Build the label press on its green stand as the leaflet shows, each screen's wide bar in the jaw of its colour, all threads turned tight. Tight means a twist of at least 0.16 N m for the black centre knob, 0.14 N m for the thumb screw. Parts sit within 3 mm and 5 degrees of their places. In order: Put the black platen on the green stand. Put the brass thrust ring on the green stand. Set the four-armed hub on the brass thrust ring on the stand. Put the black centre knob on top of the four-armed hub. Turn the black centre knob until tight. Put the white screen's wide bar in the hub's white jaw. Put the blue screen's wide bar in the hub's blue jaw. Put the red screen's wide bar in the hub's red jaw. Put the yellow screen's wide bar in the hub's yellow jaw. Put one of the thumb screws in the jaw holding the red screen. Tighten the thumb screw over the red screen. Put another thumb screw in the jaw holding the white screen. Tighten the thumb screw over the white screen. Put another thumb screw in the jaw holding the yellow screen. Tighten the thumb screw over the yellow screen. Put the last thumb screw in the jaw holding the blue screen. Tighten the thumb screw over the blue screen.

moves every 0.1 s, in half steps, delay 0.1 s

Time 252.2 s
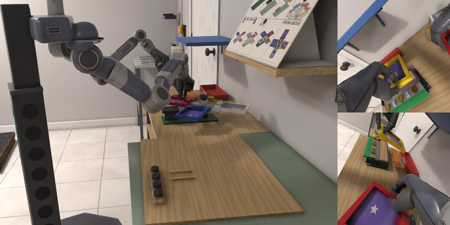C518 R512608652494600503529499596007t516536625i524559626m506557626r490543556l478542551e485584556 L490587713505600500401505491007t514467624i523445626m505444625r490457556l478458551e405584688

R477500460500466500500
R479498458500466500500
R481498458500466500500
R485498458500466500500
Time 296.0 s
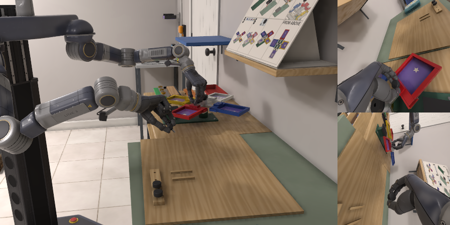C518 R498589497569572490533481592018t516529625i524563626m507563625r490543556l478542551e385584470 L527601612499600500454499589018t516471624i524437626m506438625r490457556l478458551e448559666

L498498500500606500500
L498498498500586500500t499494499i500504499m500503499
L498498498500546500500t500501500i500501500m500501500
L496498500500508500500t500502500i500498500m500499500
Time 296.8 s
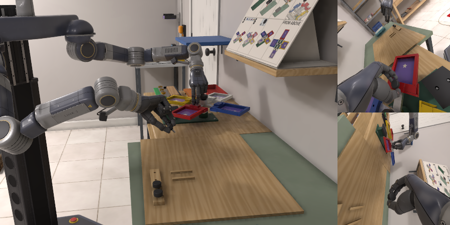C518 R498589497569572490533481592018t516529625i524563626m507563625r490543556l478542551e385584470 L527601613500600500478499597027t516475624i524433626m506433626r490457556l478458551e452559663

L496498498500404500500r500501505l500501504
L496498497500408500500r500501503l500501503
Rt500513496 L498498496498414500500t499500500r500499505l500499504
L498498498500416500500l501501504
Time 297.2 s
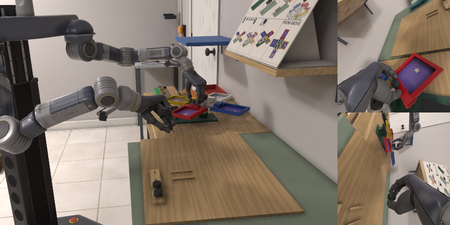C518 R498589497569572490533481592018t516529624i524562626m507563625r490543556l478542551e385584470 L527601612499600500421499562031t516476624i524430626m506430626r490459561l478460555e442558670

L498498498500416500500l501501504
L496496498500416498500r500500502
L498496498500414500500
L498498500500406500500r500501501
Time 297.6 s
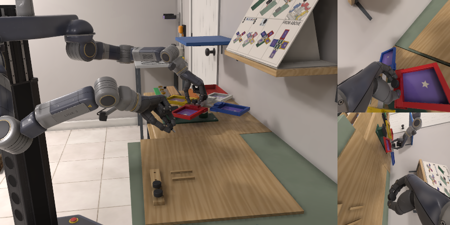C518 R498589497569572490533481592018t514529624i524562626m507563625r490543556l478542551e385584470 L526601612499600500400499504031t515476624i524430626m506430626r490459565l479461559e445555670

L500500500500398500500r500501501
Rt503514496i498491497 L500498500502394500500e577502434
L498498498502392500500t500495500i500507500m500506500
L498498498502392500500e574502414
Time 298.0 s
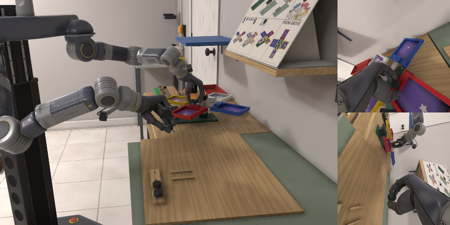C518 R498589497569572490533481592018t515529624i524562626m507563625r490543556l478542551e385584470 L527601612501600499426500433029t515475624i524432626m506432626r490460566l479461559e459556657

L496498498500404502500t500495500i500507500m501506500
L496498498500442502500t500498500i500507499m501506499
Li500503499m500502499
Lt501494498i499504498m499503498r500500499l500500499
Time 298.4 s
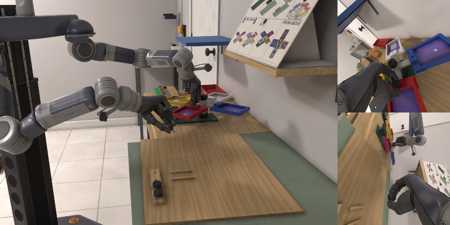C518 R498590497569572490533481592018t515529624i524562626m507563625r490543556l478542551e385584470 L527601612500600500463500407020t514473625i524438626m507437626r490460566l479461559e466557647

L496498498500500500500t502488497i499505498m499505498r500500497l500500498
L496498498t502487497i498507498m500506498l501500497
Lt502488497r500500497
L498498500500510500500t502490498r500500497l501499497
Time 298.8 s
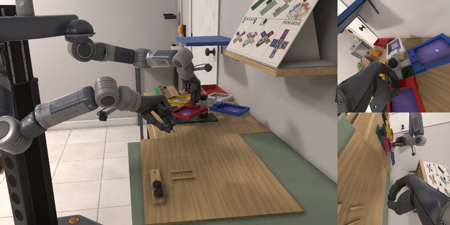C518 R498589497569572490533481592018t515529624i524562626m507563625r490543556l478542551e385584470 L527601612500600500463500407018t514470624i524437626m506437625r490460563l479461557e466557647

L498498500500550500500t502493498i499507498m500505498r500500497
L498498500500588500500i499506498r500500497l500500498e452490568
L496500500500606500500t500492498r500500497l500500498
L496500500498608500500t500490498l500500498e429492575
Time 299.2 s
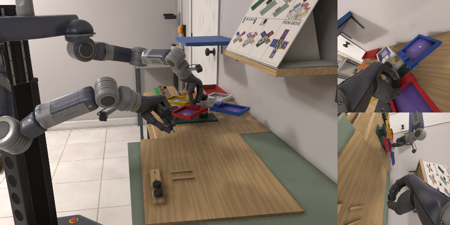C518 R498589497569572490533481592018t515529624i524562626m507563625r490543556l478542551e385584470 L527601612500600500420500440019t516471624i524438625m506438625r490460559l479461554e457556659

L496498500498606500500t499489497i499507498r500499498l500499498
L496498498500604500500t499487496i499508498m500505498r500499498e436492552
L498500498500596498500l500499499e450484538
L498498500498586498500r499499499l500499499
